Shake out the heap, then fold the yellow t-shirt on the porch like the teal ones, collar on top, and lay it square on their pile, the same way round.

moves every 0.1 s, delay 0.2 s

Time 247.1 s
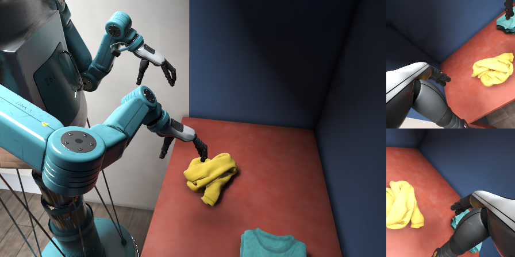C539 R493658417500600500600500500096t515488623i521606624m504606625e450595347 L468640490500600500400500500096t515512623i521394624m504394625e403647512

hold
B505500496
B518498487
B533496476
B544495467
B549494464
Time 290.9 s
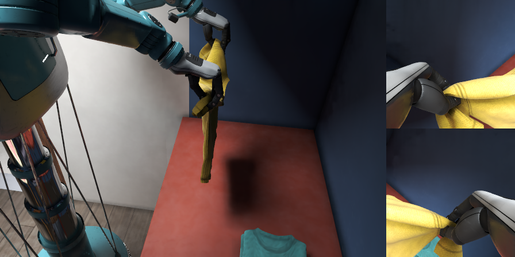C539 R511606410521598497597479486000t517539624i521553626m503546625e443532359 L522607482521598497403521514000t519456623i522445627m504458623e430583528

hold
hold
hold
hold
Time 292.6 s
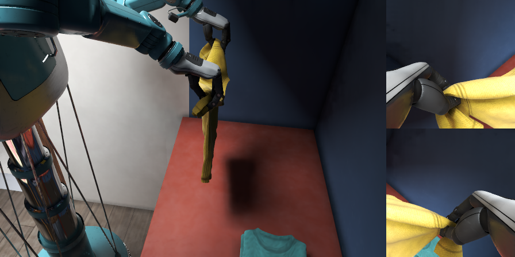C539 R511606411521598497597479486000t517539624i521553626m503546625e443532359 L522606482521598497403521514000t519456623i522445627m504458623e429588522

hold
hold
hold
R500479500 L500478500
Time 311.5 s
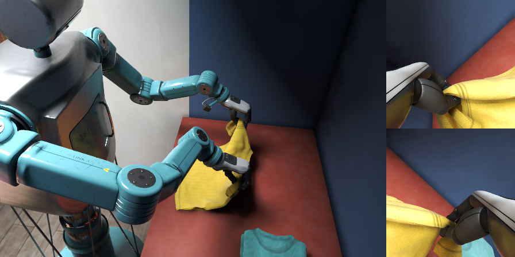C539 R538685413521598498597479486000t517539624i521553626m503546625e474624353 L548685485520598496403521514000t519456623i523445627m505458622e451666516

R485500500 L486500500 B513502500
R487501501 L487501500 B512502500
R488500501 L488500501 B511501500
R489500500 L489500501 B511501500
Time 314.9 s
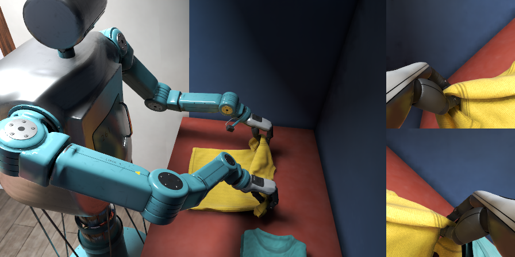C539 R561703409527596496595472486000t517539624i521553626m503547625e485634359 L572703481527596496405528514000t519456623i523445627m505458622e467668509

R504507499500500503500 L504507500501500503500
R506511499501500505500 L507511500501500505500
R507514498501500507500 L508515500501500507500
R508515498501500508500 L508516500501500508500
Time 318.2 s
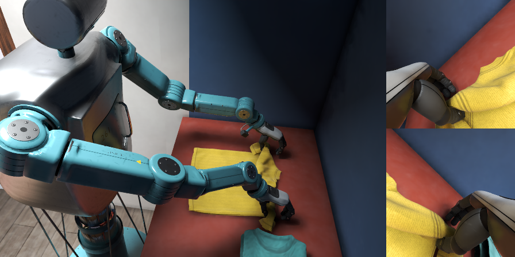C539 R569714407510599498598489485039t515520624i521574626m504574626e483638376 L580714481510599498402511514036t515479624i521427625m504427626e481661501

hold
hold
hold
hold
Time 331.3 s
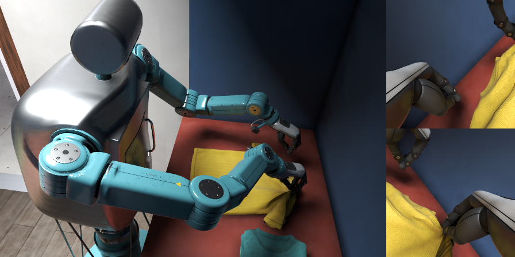C539 R583699423520598503597480516000t514544622i521551624m505552623e508639359 L591699467520598494406521527000t514450619i523452625m503448624e496675507

Lt498509503
L500501500t498519503i502486503m499490502
L501503500501499502500t497525503i503483503m499485502
L501506499501499503500t499526503i502478503m500482502
L501508498501498504500t501520501i499482500m501483500
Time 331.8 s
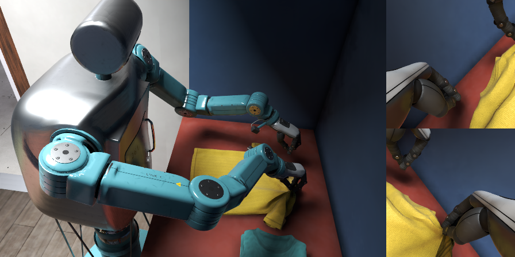C539 R583699423520598503597480516000t514544622i521551624m505552623e508639359 L591699467520598494406521527000t513455619i524447626m503446625e496675507

L500509498501498505500t502512502i498487499m501488500
L501509498501498505500i498494498
L501509498501498505500t501502501i498498498
L501509498502498505500
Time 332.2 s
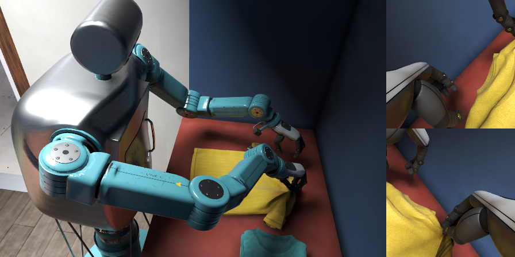C539 R583699423520598503597480516000t514544622i521551624m505552623e508639359 L591702467514599496404515525044t513483623i524424628m504425626e498674505

L501509498502498505500t501499500
L501509499501498505500
L501509499501498505500i499500500
L501509498501498504500t501499501i499501499m500500499
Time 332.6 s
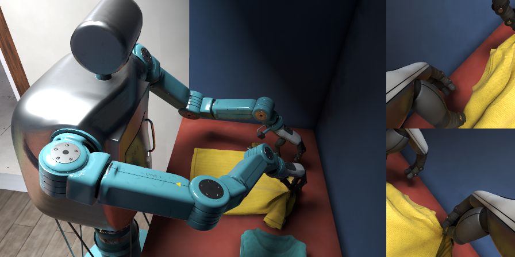C539 R583699423520598503597480516000t514544622i521551624m505552623e508639360 L591706466507600499403507523048t513485624i522422626m504422626e500673502

L500509498501498503500
L500510499501499502500
L500511499
L500513499
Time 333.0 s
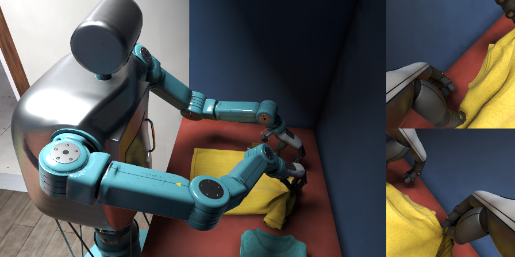C539 R583699423520598503597480516000t514544622i521551624m505552623e508639360 L591710465500600500402500520046t514484624i521423625m504422625e502673499

L500514500
L500512500
L500509500
hold
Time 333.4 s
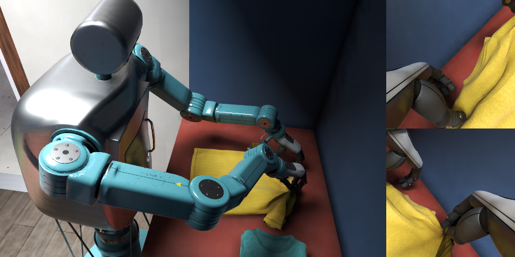C539 R583699423520598503597480516000t514544622i521551624m505552623e508639360 L591715465500600500402500520046t515483624i521423625m504422625e502673498

Lt501500500
hold
hold
hold
Lt501494500i500503500m500502500
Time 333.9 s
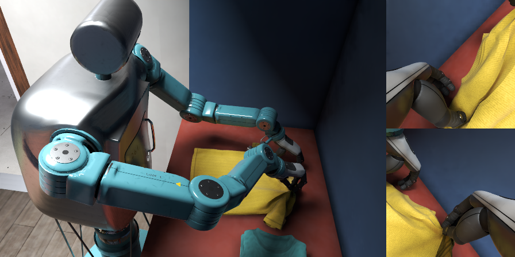C539 R583699423520598503597480516000t514544622i521551624m505552623e508639360 L591717465500600500402500520046t515484624i521423625m504422625e501673498

Lt501499500i500501500m500501500
Lt501495500i500502500
Lt501486498i500508499m501504499
Lt500496500i500503500m500503500
Lt501491499i500505500m500504500
Lt501490498i499507499m500505500
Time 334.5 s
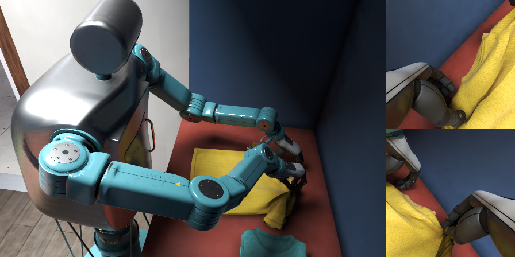C539 R583699423520598503597480516000t514544622i521551624m505552623e508639360 L591717465500600500402499520039t515480624i521427625m504424625e501673498

Lt502484496i499511498m500506499
Lt502483495i499512497m500507498
Lt501485495i500511497m500508498
Lt500493498i500506498
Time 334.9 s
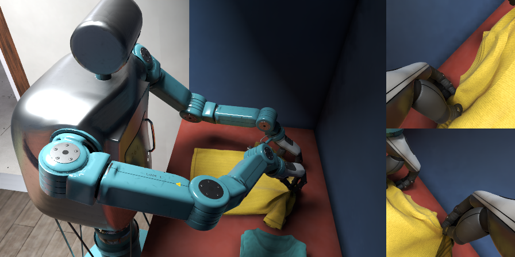C539 R583699423520598503597480516000t514544622i521551624m505552623e508639360 L591717465500600500402500520023t516470623i521434624m504430625e501674498

Lt500493499i500506499m500505500
Lt500495499i500505499
Lt500489496i500510497m500505499
Lt500490496i500510497m500505499
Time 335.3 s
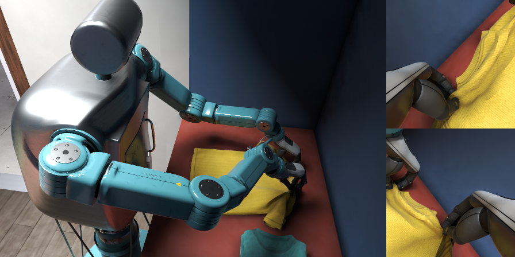C539 R583699423520598503597480516000t514544622i521551624m505552623e508639359 L591718465500600500402500520003t517458620i520442622m504438623e501674498

Lt501485493i499513495m501506498
Lt501485494m501505499
Lt502477489i499519492m500507498
L500501500t503474487i500521491m500508497
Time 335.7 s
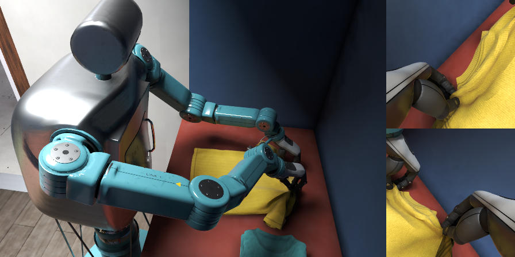C539 R583699423520598503597480516000t514544622i521551624m505552623e508639359 L591718465500600500402500520001t517457621i521442624m504441623e501674498

Lt503474486i500523490m500508497
Lt504473485m501508497
Li501524489
Lt502472484m500508496
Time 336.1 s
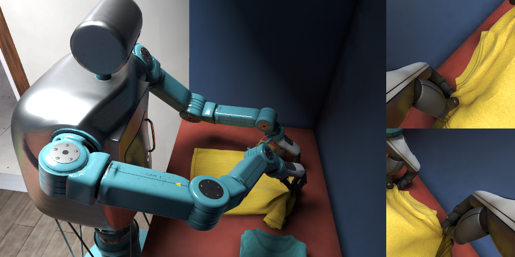C539 R583699423520598503597480516000t514544622i521551624m505552623e508639359 L591717465500600500402500520000t516457621i519442624m504445623e501674498

Lt502471484i497524488m500508496
Li499525488
Lm501508496
Lt502471484m500509496
hold
R501501500 L500501500
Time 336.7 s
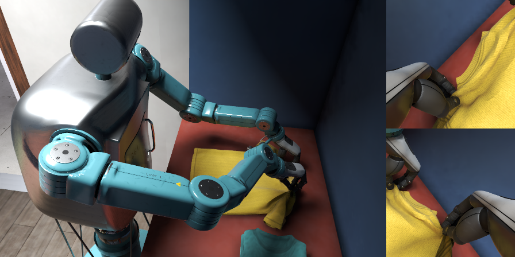C539 R583699423520598503597480516000t514544622i521551624m505552623e508639360 L591717465500600500402500520000t518457621i521442625m505446623e501674498

R502503500 L500499500500500500500t503470483i499526488m501509496
R503505500 L500497500500500499500
R504507499i498478488 L500494501
R505508499 L501491501499500498500t503469483i499527487
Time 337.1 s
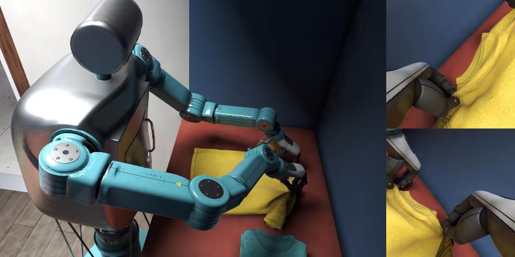C539 R583699423520598503597480516000t514544622i521551624m505552623e507639360 L591717465500600500402500520000t517457622i520442625m504446623e501674498

R505509498 L501490500499500497500
R505509498 L501491500499500497500
R505509499 L502492500499500496500t503468482m501510495
R505509499 L503493500499500495500
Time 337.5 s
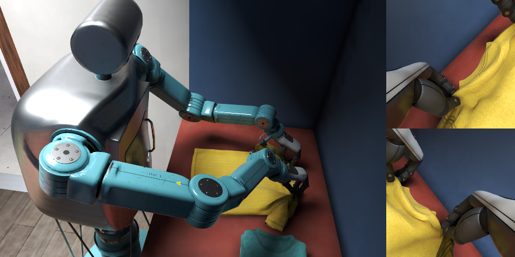C539 R586703422520598503597480516000t514544622i521549624m505552623e507641362 L592713465504600499402504520000t518457622i522443626m504447624e500674499

R505509499 L505493501499500495500
R505509499 L505493501499500496500i497528486
R504507499 L504494500499500496500
R503504499 L503496500
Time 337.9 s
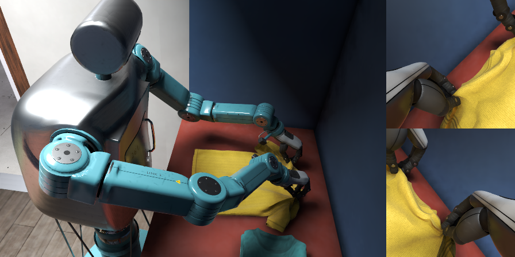C539 R588707422520598503597480516000t514544622i521549624m505552623e506643365 L594710466510599498402510519000t518457622i522442626m505447624e499675500

R501502500 L502498500500500499500
hold
hold
hold
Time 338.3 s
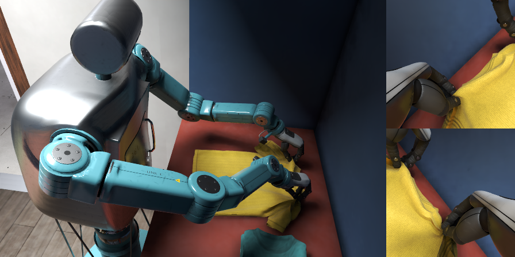C539 R589709422520598503597480516000t514544622i521549624m505552623e506644367 L595709466513599497403514519000t518457622i522443626m505447624e499674500

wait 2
R500502500 L500502500
R500504500500500501500 L500505500500500502500
R500507500500500502500 L500508500501500503500
R500509500499500503500 L501508500501500503500
R500510500499500503500 L501509500501500504500
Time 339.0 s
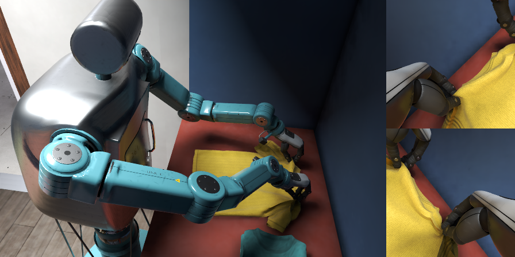C539 R589710422519598503597480516000t514544622i521549624m505552623e506644367 L595710465512599497403512519000t518457622i522443626m505447624e500674500

R500509500500500503500 L500509500501500504500
R500507500500500502500 L500508500501500503500
R500505500500500502500t506532483 L500506499500500502500t502468482i497527486
R501503500t505524489i499486493m500494497 L501503499t501476488i498521490m499507496
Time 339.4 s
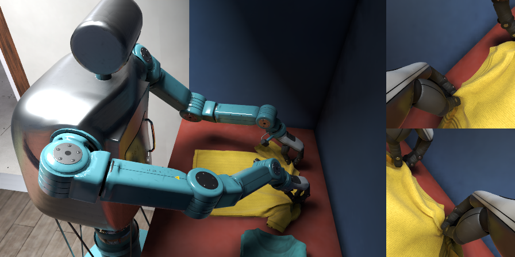C539 R588714422515599503597485516000t514544622i521549624m505552623e505645371 L595713466507600499402507520000t518457622i522443626m505447624e501673499

R501502500500500500500t503507497i499498498m499500500 L502501500t498493497i499509496m499500499
R501501500500500499500t502491501i501509501m500507501 L502500500t497508501i500498499m499494501
R501500500t503492502i502507502m500504502 L502500500t498508502i501500500
R502500500500500499500t503486502i502514502m501509501 L502500500t497514502i500494500m500491501
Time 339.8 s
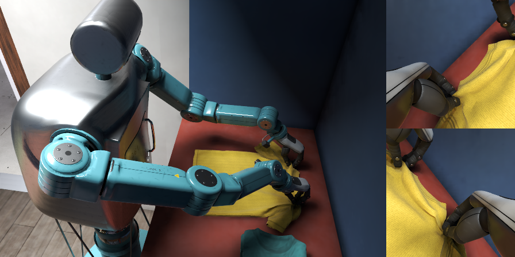C539 R589715422514599503598486516000t512544623i519550624m504553624e505646373 L595715465505600499402505520000t517457623i520442626m504446624e502673498

R502500501500500498500t501494501i501505501m500503501 L502500500t499508501i500496500m500496501
Rt500492500i500508500m500507500 L502500499t500508500i500493500m500494500
R501500500500500499500t499499500i500501500m500501500 L503500499t500501500i500498500m500499500
R501500500500500499500t499494500i500506500m500506500 Lt500505500i500494500m500494500
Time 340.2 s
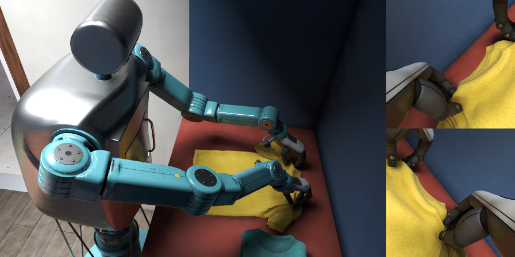C539 R589715422515599503597484516015t516532625i521562626m504562625e504646374 L596715465505600499402505519016t515469624i521439625m504437625e503673497

R501500500t500498500i500501500m500502500 L502500500t500502500i500498500m500497500
R501500500500500499500t500493500i500507500m500507500 L502500500t500507500i500493500m500493500
R502500500t500498500i500501500m500501500 L502500500t500502500i500498500m500498500
R502500500500500499500t500494500i500506500m500506500 L502500500t500506500i500493500m500494500
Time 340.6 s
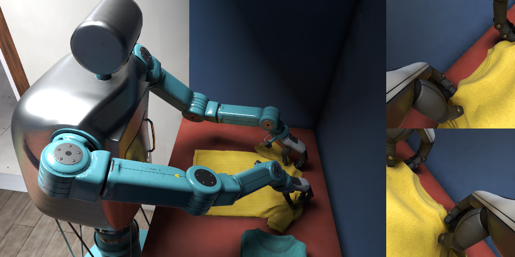C539 R590715422517599503597483516024t515528624i521566626m504566625e504646374 L597715465505600499402505520026t515474624i521433625m504433625e504672497

R501500501t500493500i500506500m500506500 L502500500t500505500m500495500
Ri500506500m500506500 Li500495500
hold
hold
